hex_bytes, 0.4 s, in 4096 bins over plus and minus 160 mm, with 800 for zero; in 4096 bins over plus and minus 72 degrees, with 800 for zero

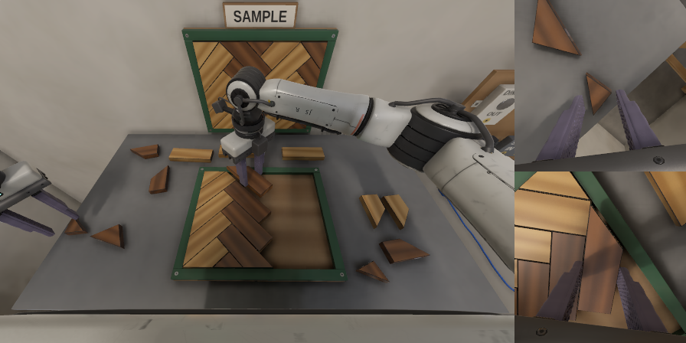R -17 429 326, 1 100 0, 71 0 71, 48. L -496 444 189, 0 100 0, -61 0 -79, 45. Base. Head 0 52. Camera 500, 0 78 62, 100 0 0

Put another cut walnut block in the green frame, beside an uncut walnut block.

8077FE820800800800B267FE808806800800800A6D800800800800800
